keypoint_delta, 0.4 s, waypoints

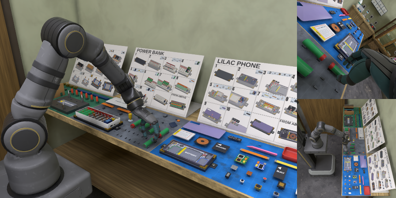R -2 459 781, 0 100 0, 79 0 -61, 30, tips 13 18 104, 18 61 105, 3 61 105. Base. Camera 494, -1 37 93, 100 2 0

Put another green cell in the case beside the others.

R500518501498500504505500498t500499500i500500500m500500500 B500500500
